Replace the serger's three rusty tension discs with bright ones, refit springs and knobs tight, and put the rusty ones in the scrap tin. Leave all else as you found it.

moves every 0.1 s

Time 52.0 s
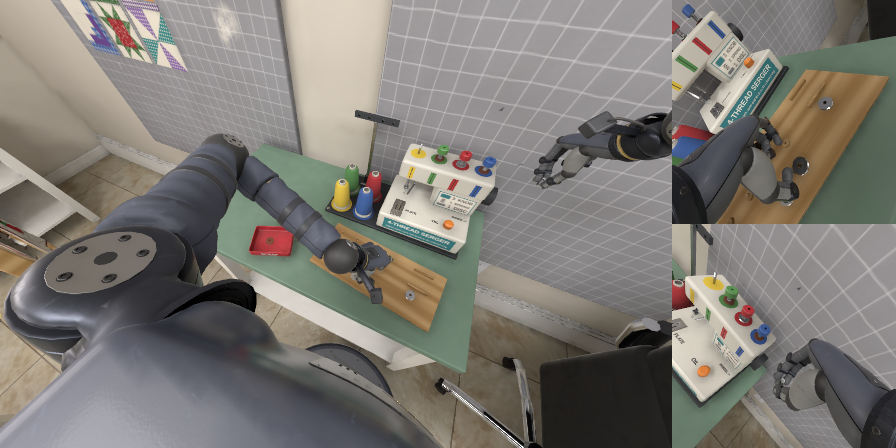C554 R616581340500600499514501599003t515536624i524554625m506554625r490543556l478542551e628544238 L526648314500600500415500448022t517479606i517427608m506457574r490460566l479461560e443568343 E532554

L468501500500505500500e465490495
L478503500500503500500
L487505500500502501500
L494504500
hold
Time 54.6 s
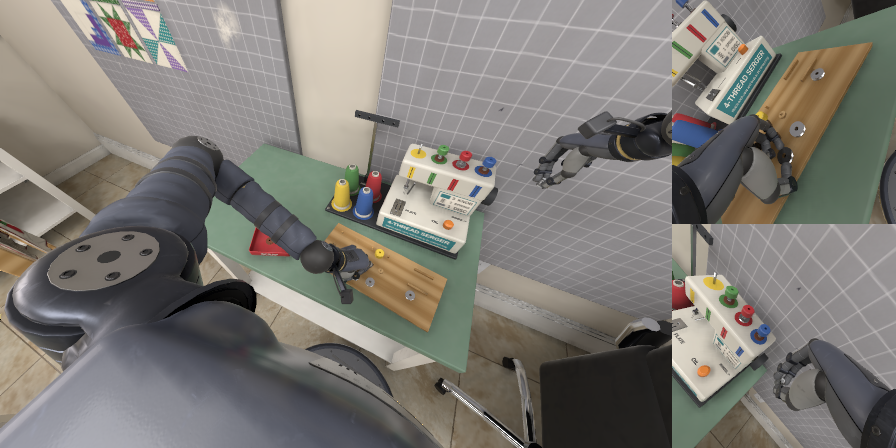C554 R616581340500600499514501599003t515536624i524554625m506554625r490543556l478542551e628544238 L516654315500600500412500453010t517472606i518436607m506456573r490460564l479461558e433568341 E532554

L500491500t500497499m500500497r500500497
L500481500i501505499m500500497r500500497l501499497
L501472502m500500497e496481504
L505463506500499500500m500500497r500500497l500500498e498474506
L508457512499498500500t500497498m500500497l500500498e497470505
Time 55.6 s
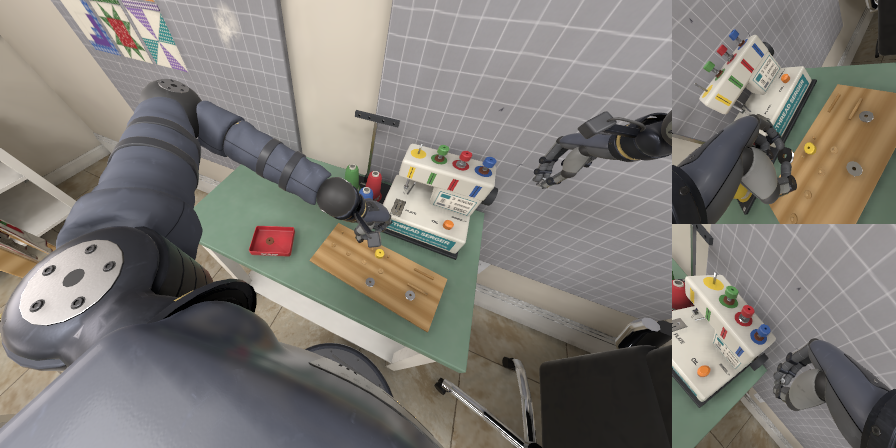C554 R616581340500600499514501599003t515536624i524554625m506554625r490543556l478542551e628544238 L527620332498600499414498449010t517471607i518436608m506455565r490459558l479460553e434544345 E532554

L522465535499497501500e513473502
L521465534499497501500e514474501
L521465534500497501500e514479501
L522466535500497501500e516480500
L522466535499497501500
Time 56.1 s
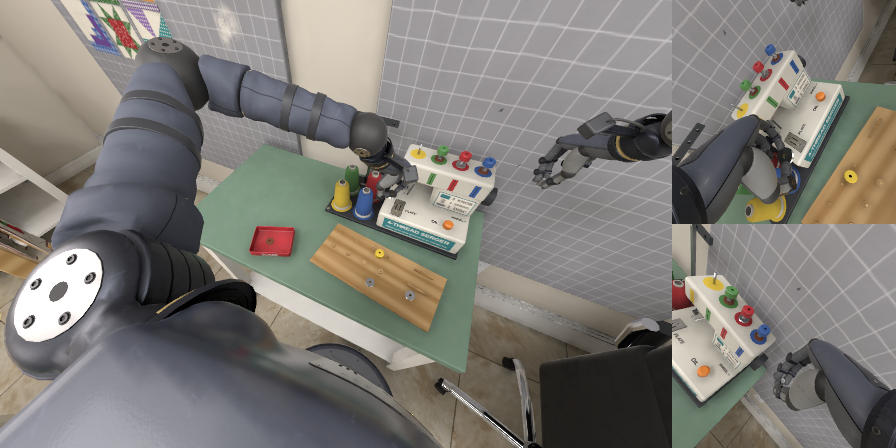C554 R617581340500600500514500599003t515536624i524554625m506554625r490543556l478542551e628544238 L539600351496600498417496444010t517471607i518436608m506456564r490458557l478459552e442531345 E532554

L522466535499497501500
L522467536500497500500
L524473538500497500500
L526479541500497501500e533496501
Ri499495498m500495497 L528488543e539501501
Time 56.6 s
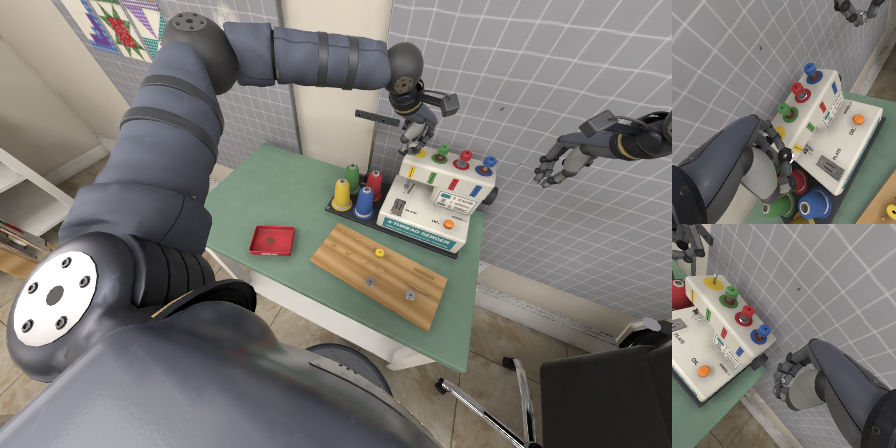C554 R617580340500600500514500599003t515536624i524554625m506554625r490543556l478542551e628544238 L552584372495600496421493440010t517471607i518436608m506456564r490458557l478459552e456526345 E532554

L528497543500498500500e540508500
L523507535e534513499
L516514526e526515499
L508517515e516512500
L502515505
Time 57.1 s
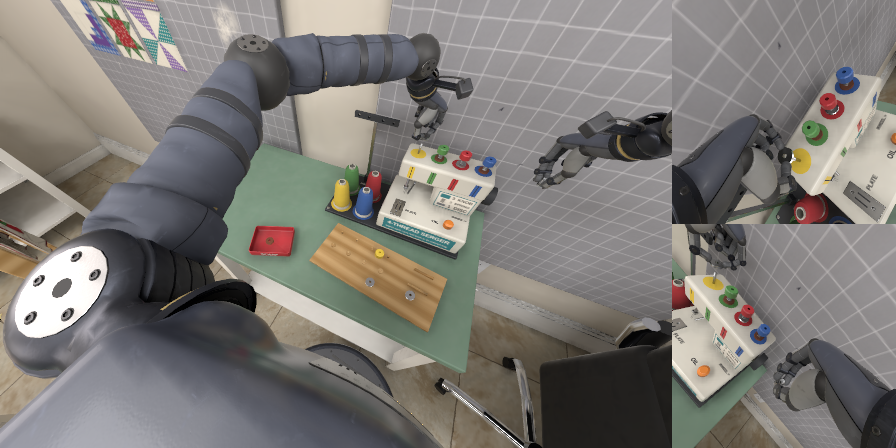C555 R616581340500600499514501599003t515535624i524553625m506554624r490543556l478542551e627544238 L563588388495600495422493438010t517471607i518436608m506456564r490458557l478459552e472532345 E532554

L499509500501500500500
hold
hold
hold
L500500500
L500502500
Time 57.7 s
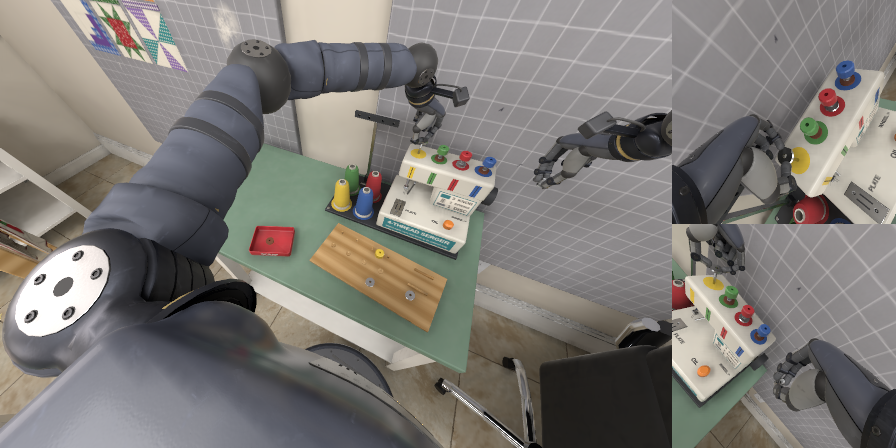C554 R616581340500600499514501599003t515535624i524553625m506554624r490543556l478542551e628544238 L563590389495600496422493438010t517471607i518436608m506456564r490458557l478459552e472533345 E532554

L499504500
L499506499
L500507499
L500508500
L500511500
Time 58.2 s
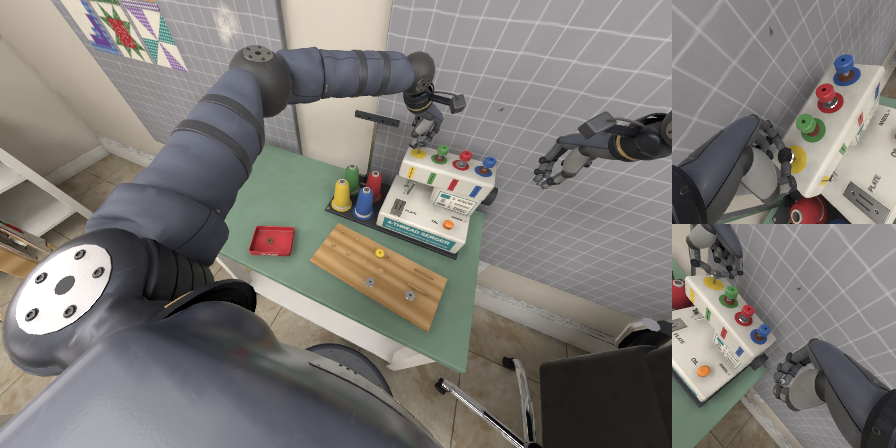C554 R616581340500600499514501599003t515535624i524553625m506554624r490543556l478542551e628544238 L563594388495600496422493438010t517471607i518436608m506456564r490458557l478459552e472534345 E532554

L500514500
L500514500
L500512500
hold
L500501500
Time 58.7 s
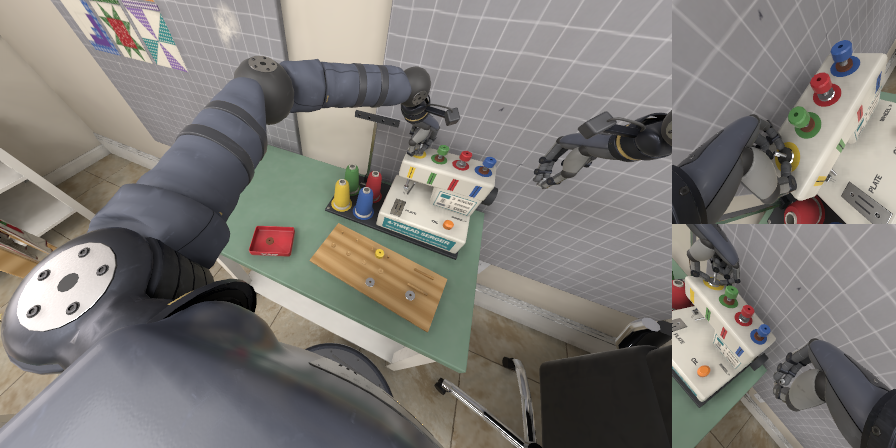C555 R616581340500600499514501599003t515535624i524553625m506554624r490543556l478542551e628544238 L563600389495600496422493438010t517471607i518436608m506456564r490458557l478459552e473538346 E532554

hold
hold
L500500500500498500500t500499499i500503499
L499499500500496500500t500501500i500501500
Rt501508498i499497499m500496499 L500494500500497500500t500502500i500498500
L500488500t500503500i500497500
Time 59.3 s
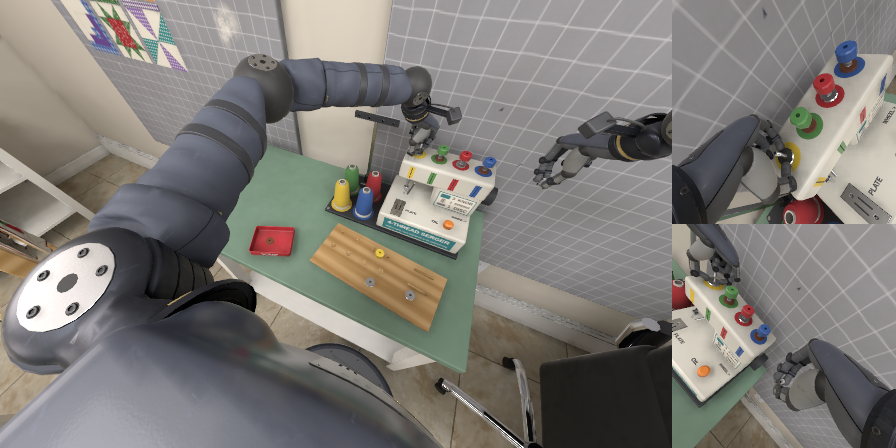C555 R616581340500600499514501599003t515535624i524554625m506554624r490543556l478542551e628544238 L563599389495600495424493435011t517472607i518436608m506456564r490458557l478459552e473537346 E532554

L500479499t499505500i499494500m500500501r500500501l500500501
L499471498t499507501i499491500m500501505r500502503l500501504e498483498
L496464491t499505500m500500506r500503504l500501503
R499499501 L492463481i499496499m500500506r500503504l500500503
R492499506 L485477468501500499500m500500505r500502503l500500502
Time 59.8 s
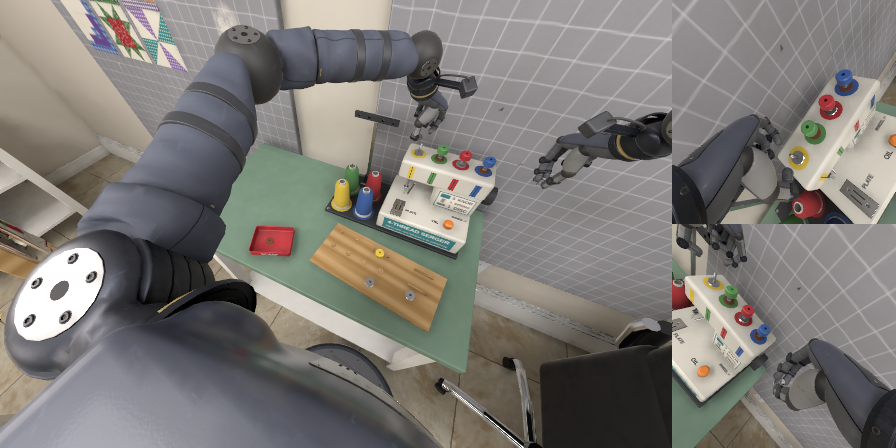C554 R616581340500600499514501599003t515535624i524554625m506554625r490543556l478542551e627544238 L561583384495600496424493435023t516479607i517427608m506456570r490460561l478460555e469528345 E532554

R483499514 L479495458r500500502
R473499523e488495524 L477511456501500499500m500500503r500500502l500500502e469492500
R467499530e482493531 L478521459e473495499
R463499534 L480530463500500499500r500500502
R460498536 L482536467500500498500r500499502l501501502
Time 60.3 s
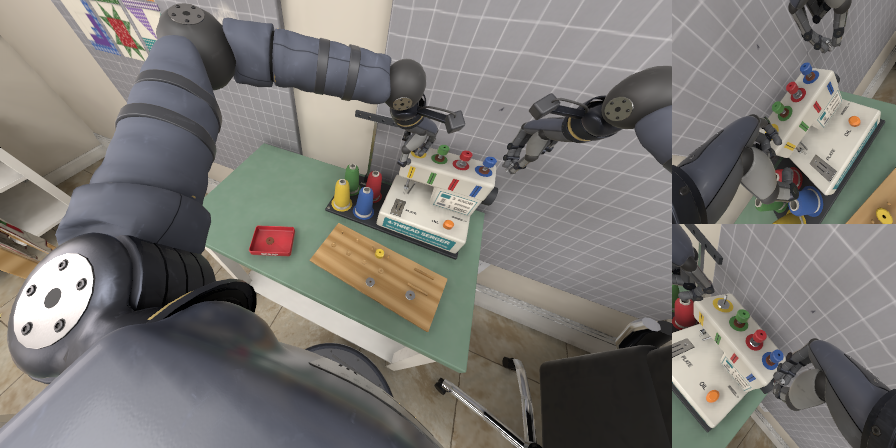C554 R602580354500600499514501599003t515535624i524554625m506554625r490543556l478542551e619542253 L550589362497600498424497435023t516480607i516427607m506456574r490461564l478459558e453524345 E532554

R459498537 L482539469501500499500
R458498537 L482540471501500499500
R458499536e461494535 L485536474e491518503
R459499536t500509497i499496498m499495497 L487531478500500499500e495515502
R460498536t500510497i499495498m499494497 L490523484
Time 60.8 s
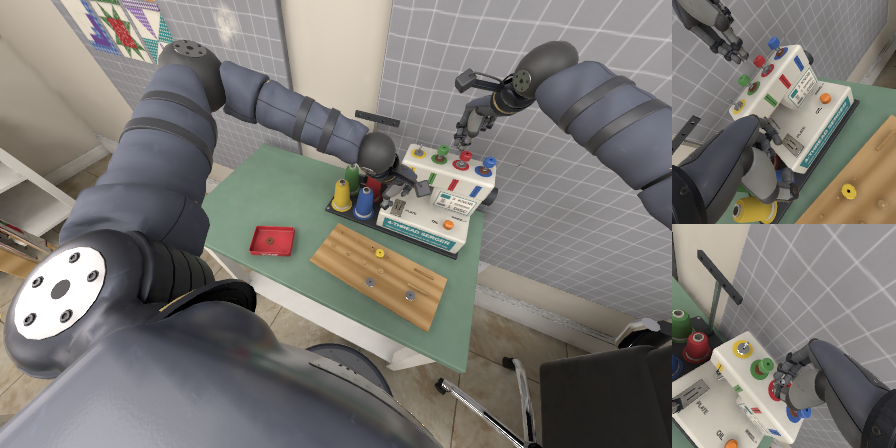C555 R579580374500600499514501599003t515535624i524554625m506554625r490543556l478542551e598540274 L541609347500600500424500435023t516479607i516427607m506456574r490460566l479460560e447534346 E532554

R461499535 L493516489
R467504529 L497508494
R476511522t501510497
R488514512
R497513503
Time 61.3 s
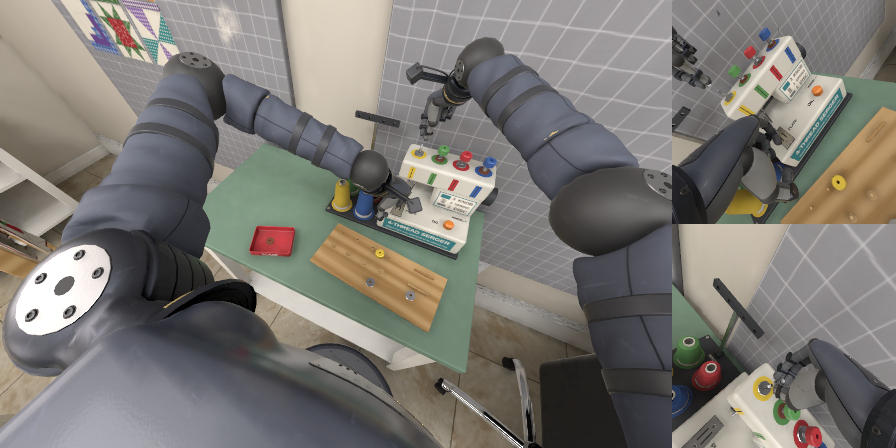C555 R563583388500600499514501599003t515536624i524554625m506553624r490543556l478542551e573541285 L539614344500600500424500435023t516479607i516427607m506456574r490460566l479460560e447537347 E532554

R501508500t500507498i499497499m500496498
hold
hold
hold
hold
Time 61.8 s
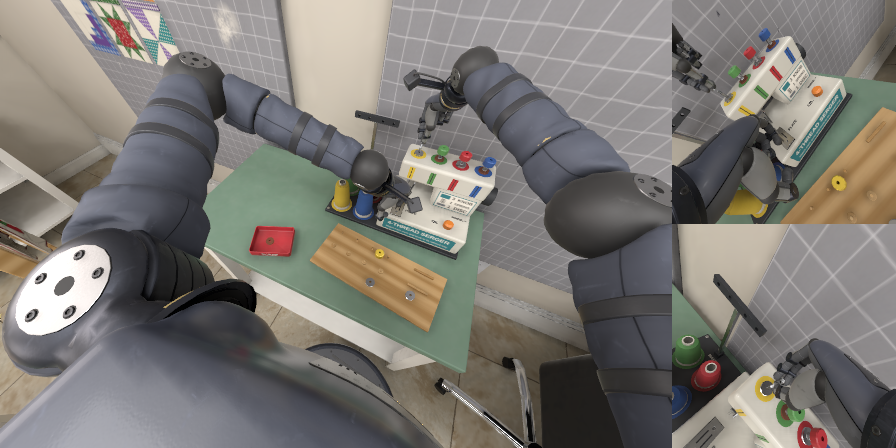C555 R563586388500600499514501599003t515535624i524554625m506553625r490543556l478542551e574543285 L539614344500600500424500435023t516479607i516427607m506456574r490460566l479460560e447537347 E532554

L500500500
Lt501502504i499497506
Lt502510513i498487515
Lt502521516i499475516
Lt501528512i500473509
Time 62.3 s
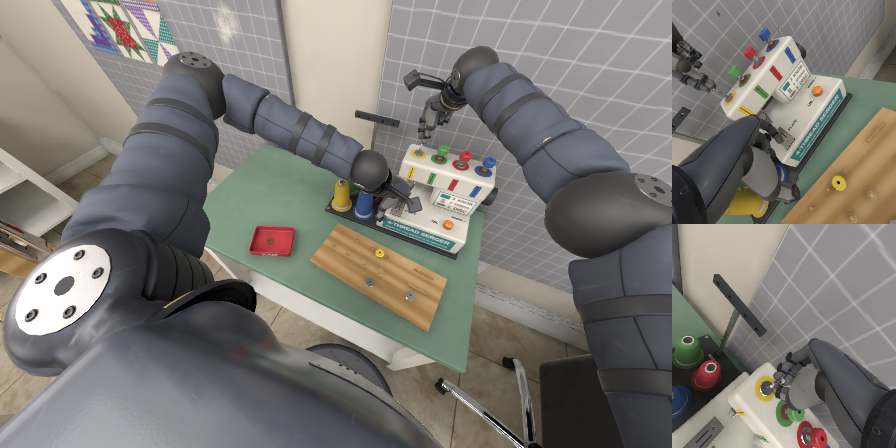C555 R563586388500600499514501599003t515535624i524554625m506553625r490543556l478542551e574543285 L539614344500600500424500435039t518489619i514413622m506456574r490460566l479460560e446537347 E532554

Lt500523504
Lt498513500i501492499
Lt497505499i500498500
hold
hold
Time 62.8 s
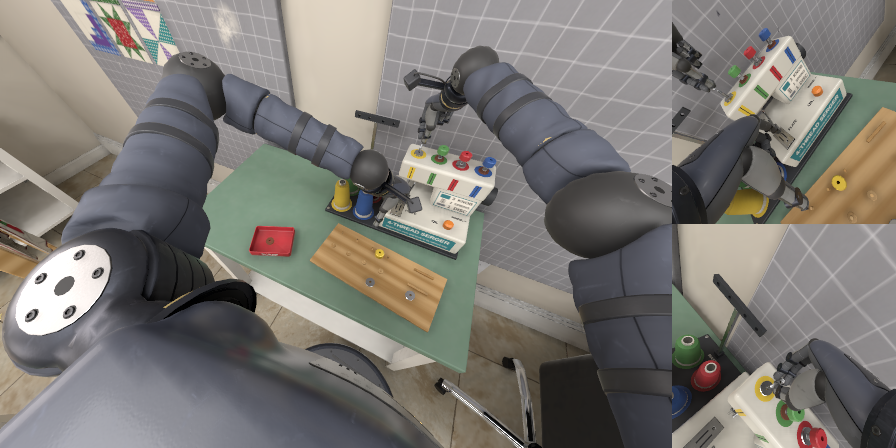C555 R563585388500600499514501599003t515535624i524554625m506553625r490543556l478542551e574543285 L539614344500600500424500435071t515512623i515394624m506456574r490460566l479460560e446537347 E532554

hold
R500501499 L499505496500498500500t500488502i500506502
R500502499 L498512491500495500500t500483502i500511502
R500502500 L497516488500491500500i500512501
R500502500 L497518487500488500500t500489500i500511500
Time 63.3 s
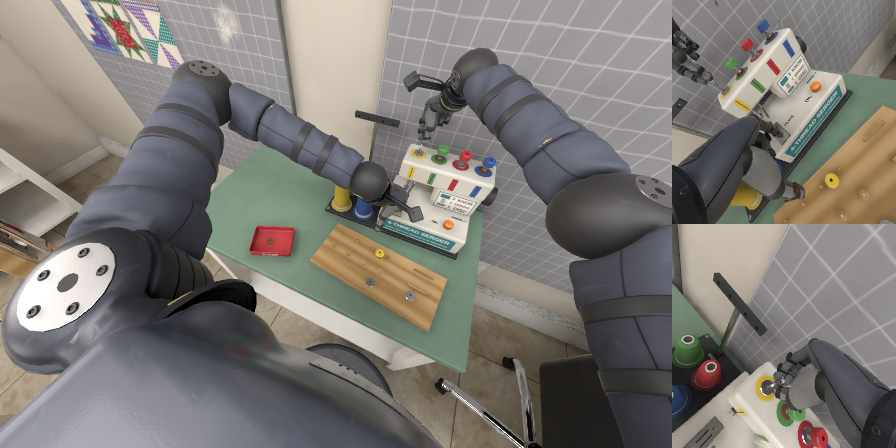C554 R563586388500600499514501599003t515535624i524554625m506553625r490543556l478542551e574543285 L538618341500600500429500429051t515497625i515405626m506456574r490460566l479460560e448541347 E532554

R499503500 L497518486500486500500t500491499i500510499e515515502
R500503500 L497517487500486500500t500489500i500511500e519512501
R500503500 L497517489501486500500t500489500i500512500e518515500
R500502500 L497518490500486501500t500496500i500507500e516518500
R500502500 L498520491500487500500t500498500i500505500e516519499
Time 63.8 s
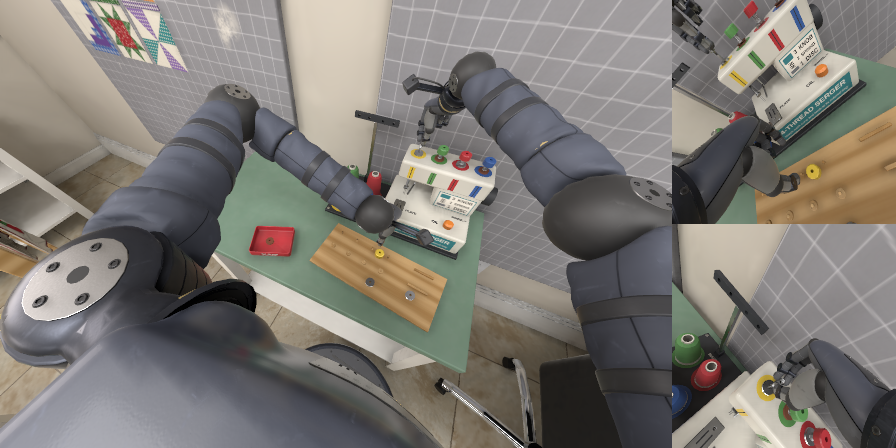C554 R563587388500600499514501599003t515535624i524554625m506553625r490543556l478542551e574544285 L537628335500600500451500413030t515484625i515421625m506456574r490460566l479460560e457549348 E532554

R500503500 L498523492500487500500t500499500i500504500e517519498
L499525494500489500500t500497500
L500525496500493501500i500504500m500500499
L500520498500497500500i500501500m500501500
L499514500500499500500
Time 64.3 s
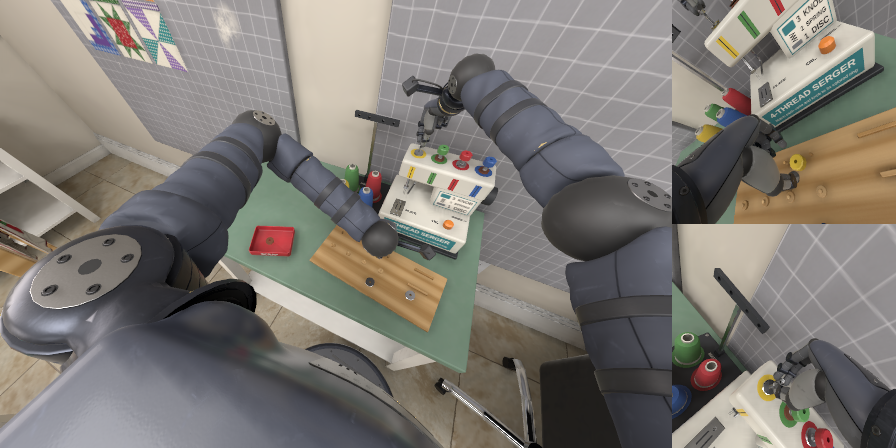C554 R563588388500600499514501599003t515535624i524554625m506553625r490543556l478542551e574544285 L536641332500600500466500406025t515481625i515426625m506456574r490460566l479460560e464559346 E532554

L499508500
hold
Lm500499500
hold
R500501499 L500501500
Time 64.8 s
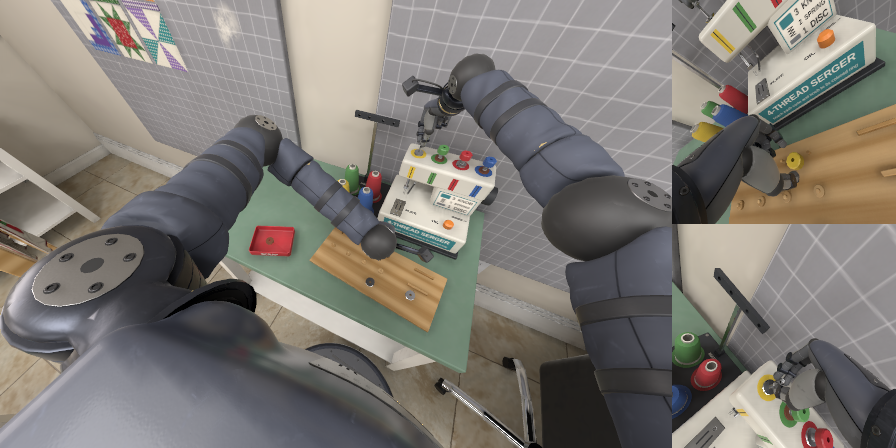C554 R563588388500600499514501599003t515535624i524554625m506553625r490543556l478542551e574544285 L536643332500600500466500406025t515481625i515425625m506456574r490460566l479460560e464561346 E532554

R500505499 L500507500
R500510500 L500513501
R500512500 L500514501e504506498
R500510500 L500511500
R500505500
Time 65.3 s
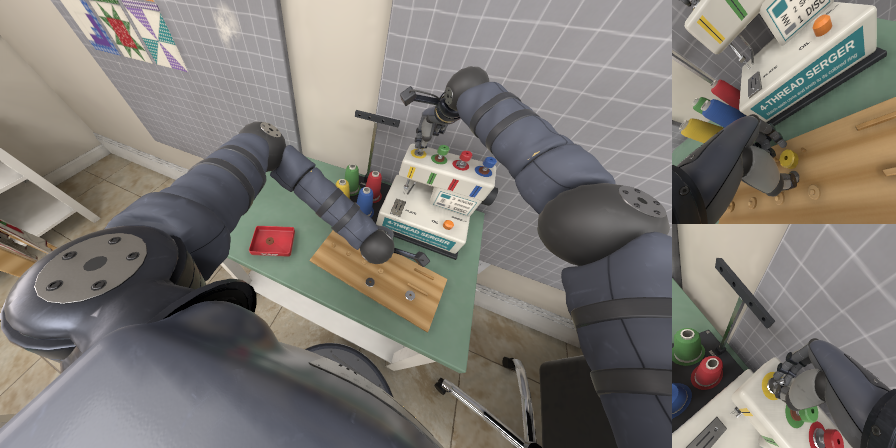C555 R563593388500600499514501599003t515535624i524554625m506553625r490543556l478542551e574547285 L536649332500600499466499406025t515481625i515425625m506456574r490460566l479460560e465563345 E532554

L500501500
L500500500
hold
Rt499505499i499497499m500497499 Lt500495500i500504500
Rt500502500i500499500m500499500 Li500505500
Rt500499500i500501500m500501500 Lt500495500
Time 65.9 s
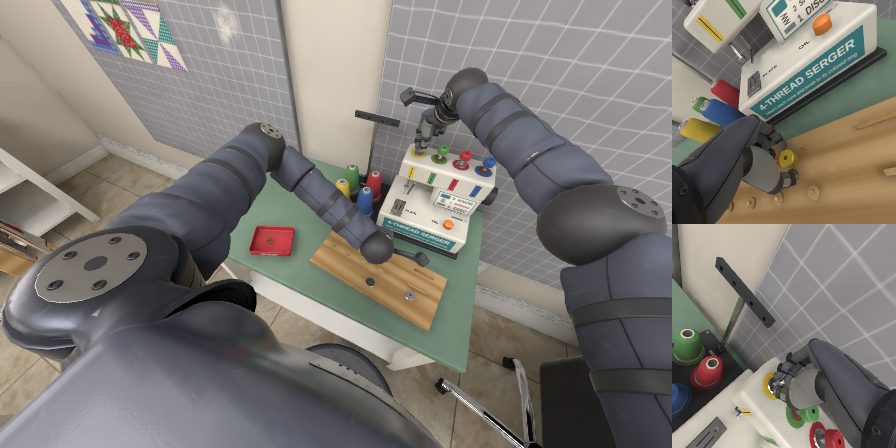C554 R563593388500600499514501599004t515535625i524554625m506554625r490543556l478542551e574547285 L536649332500600500466500406020t515477625i515429625m506456574r490460566l479460560e465564345 E532554

Rt500498500i500503500m500502500 Lt500495500i500505500
Rt500497500i500504500m500503500 Lt500495500i500505500
Rt500496500i500505500m500504500 Lt500495500i500505500
Rt500491500i500511500m500512500r500498503l501498502 Lt500495500i500505500
Rt500493500i500510500m500511500r500499503l501497503 Lt500499500i500501500
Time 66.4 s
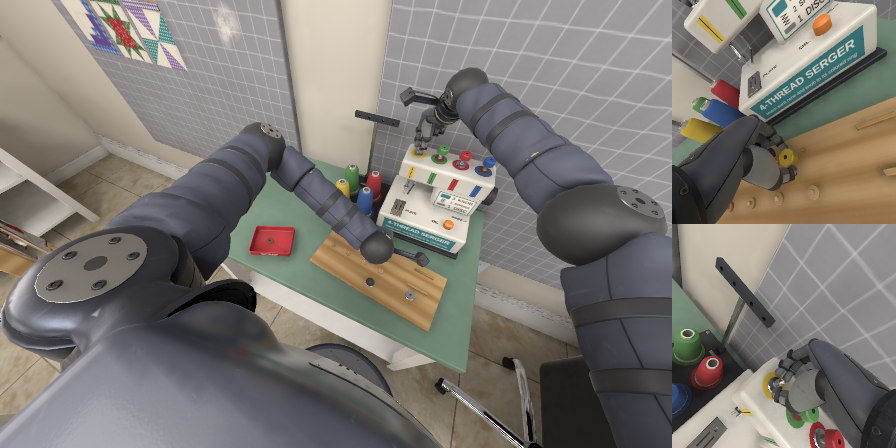C554 R563593388500600499514501599015t515530625i524560625m506560625r490543557l478541551e574547285 L536649332500600500466500406013t515472625i515433626m506456574r490460566l479460560e465564345 E532554

Rr500498507l500499504 Lt500495498i500506498m500500499l500500499
Rr500500504l500499503 Lt500489497i501511497m500500497r500500497l500500497
Rm500501500r500500504l500500502 Lt501485496i502515496
Rr500500502l500500502 Lt501486496m500500497r500500497
R500499499r500500502l501500502 Lt501486496i502514496m500500497r500500497l501499498
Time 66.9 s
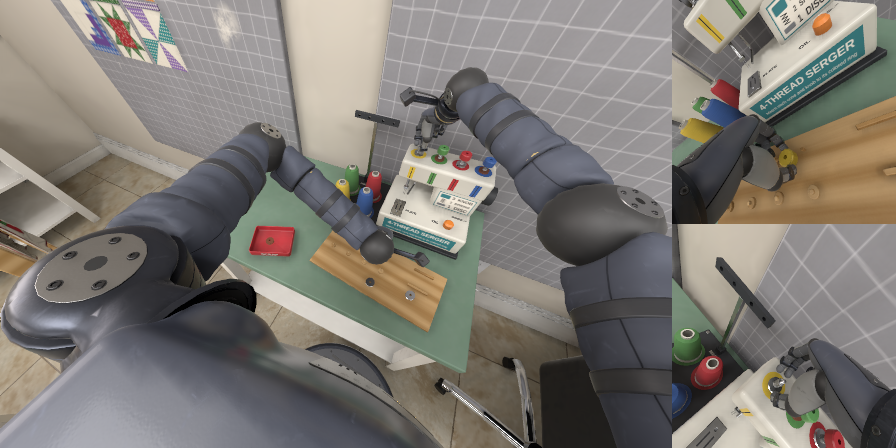C554 R563593388500600499514501599028t515525625i524568625m506568625r490541564l478539556e574547285 L536649332500600500466500406010t515471624i515435625m506456571r490460563l479460557e465564345 E532554

R500494499r500500502 Lm500500497r500500497l501499498
R501488500l501500502 L500499500m500500497l501499498
R501479500r500499501 L500496500m500500497r500500497l500500498
R502472497r500499501l500500502 L500491500
R513473488e526484490 L500484500m500500497r500499497l500500498
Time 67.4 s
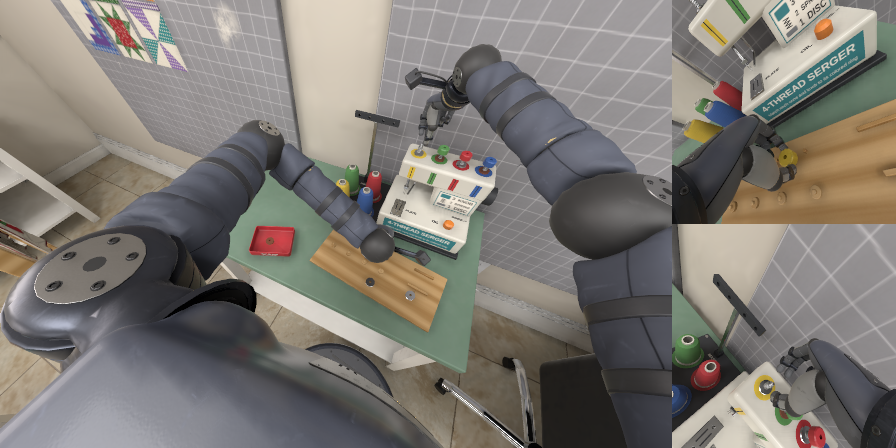C555 R564583387500600500514500599028t515525625i524568625m506568625r490540566l479539559e575543285 L536646332500600500466500406010t515471624i515435625m507456567r491460559l479460554e465563345 E532554

R526479478 L501476500
R535489471 L503466503m500500497l500499498e496478504
R538497468 L505459507e496472504
R538501467 L507455514m500499498r499499499e494472503
R537501467 L509455520e494472502
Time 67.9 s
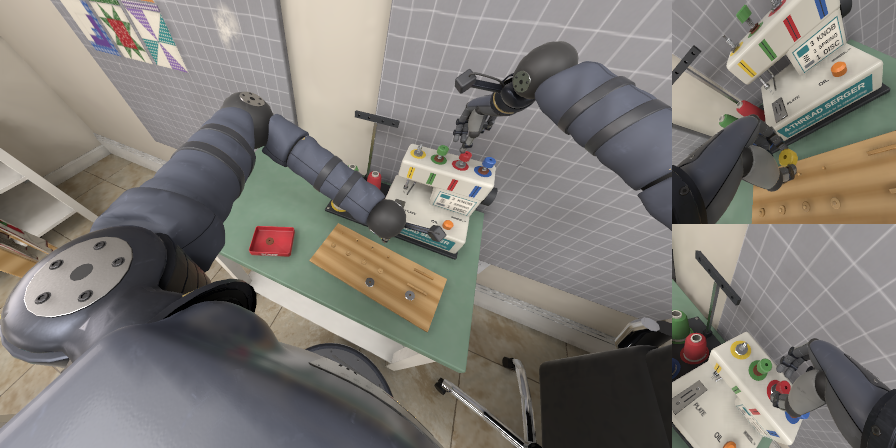C554 R583580371500600500514500599028t515525625i524568625m506568625r490540566l479539560e601540272 L538626337500600500466500406010t515471624i515435625m507455563r490459557l478459551e462551347 E532554

R538500467 L511456525
R538500467 L513457527r500498499
R538501468 L514458527e498476499
R538502468 L514459527e501475498
R538501468 L514458528
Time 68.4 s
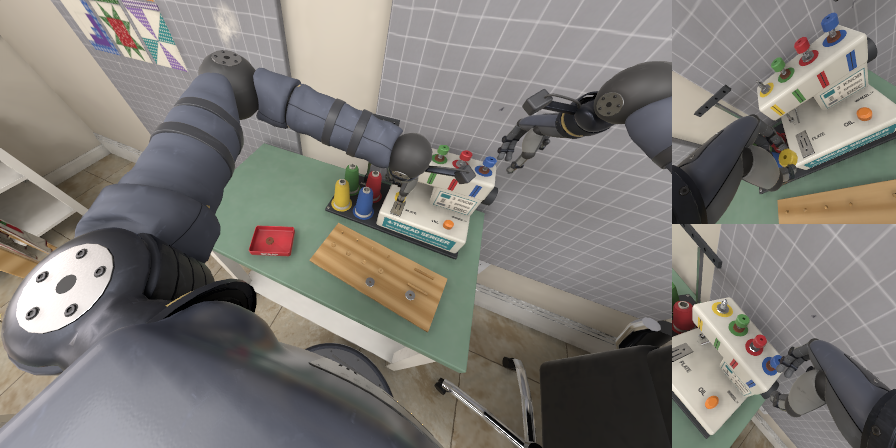C554 R605580352500600500514500599028t515525625i524568625m506568625r490540566l479539560e619542253 L546602352500600499466499406011t515471624i515435625m507455563r490457556l478458551e460537347 E532554

R537500468 L513458528
R533500471e517500469 L514460529e501491499
R528500476 L515462531e508485497
R520500483 L516469536e514484496
R514501488 L519476540e518492497
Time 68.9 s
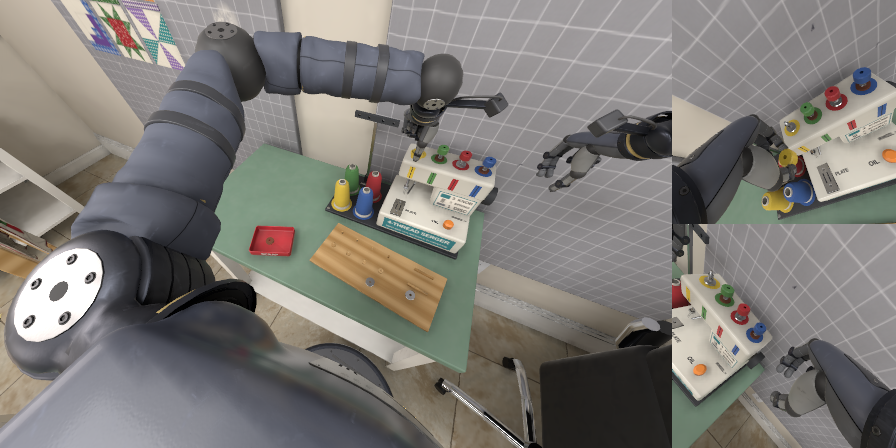C554 R620580339500600500514500599028t515525625i524568625m506568625r490540566l479539560e628543238 L554582370500600499466499406011t515471624i515435625m507455563r490457556l478458551e464528346 E532554

R507501494 L521486543e522500497
L520496543e525505497
L516508535e523511498
L511516524e517513499
L505517512e508510500
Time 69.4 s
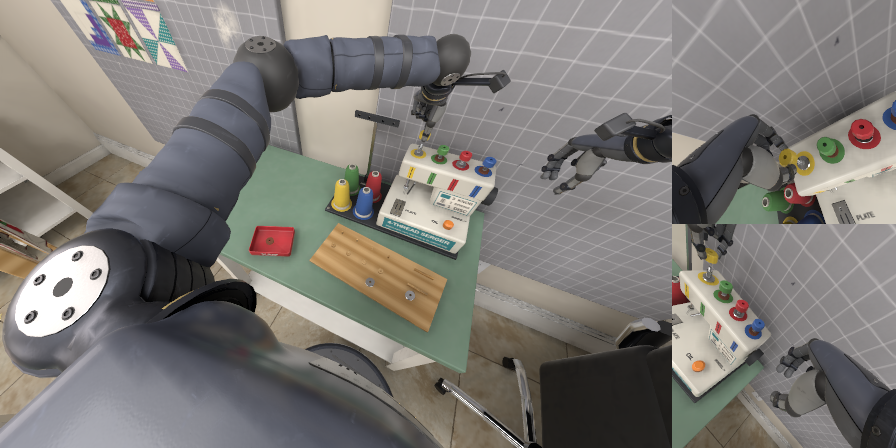C555 R621580338500600499514501599028t515525625i524568625m506568625r490540566l479539560e628544236 L563583388499600499466499406011t515471624i515435625m507455563r490457556l478458551e476532344 E532554

L501514503
L499507500
L499503500
hold
hold
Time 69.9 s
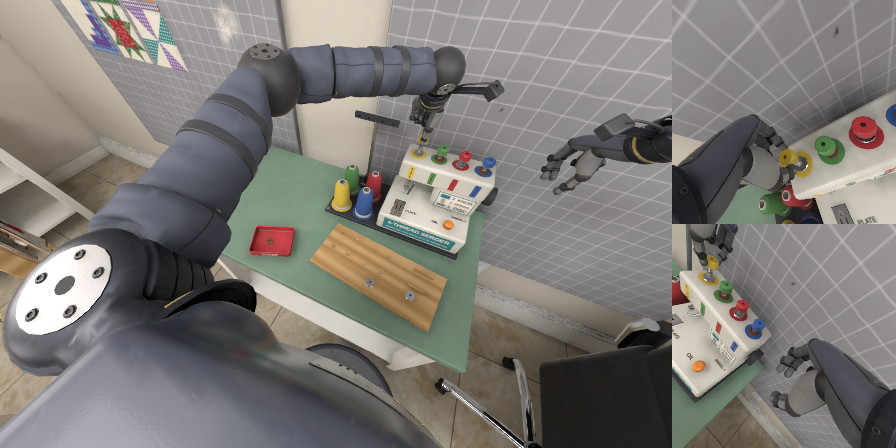C554 R621580338500600499514501599028t515525625i524568625m506568625r490540566l479539560e629544236 L563586388500600500466500406011t515471624i515435625m507455563r490457556l478458551e476534344 E532554

L500501499t500486496i503515496
L500502498
L499503498
L499504499
L500506500
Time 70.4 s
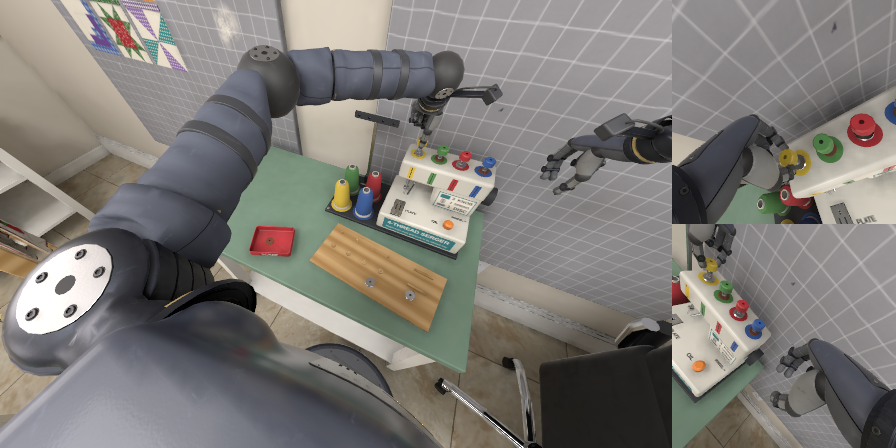C554 R621580338500600499514501599028t515525625i524568625m506568625r490540566l479539560e629544236 L563588388500600500466500406011t515471624i516435626m507455563r490457556l478458551e476534345 E532554

L500506500500503500500
L500503500500519500500
L500501500500536500500
L499501500500542500500e481511505
L499501500500540499500
